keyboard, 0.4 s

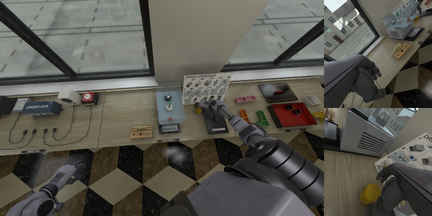R 354 934 384, 0 100 0, -76 0 65, 72, tips 15 3 124, 24 89 125, 5 90 125, -11 40 66, -27 37 59. L -452 694 -90, -1 100 0, -18 0 -98, 32, tips 15 -23 125, 23 -70 125, 5 -70 125, -11 -40 66, -27 -38 60. Base. Camera 997, 0 92 39, 100 0 0

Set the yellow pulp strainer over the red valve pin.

R> a1 f15 s1 x15 thumb 0 4 0 index -1 -6 0 middle 0 -5 0
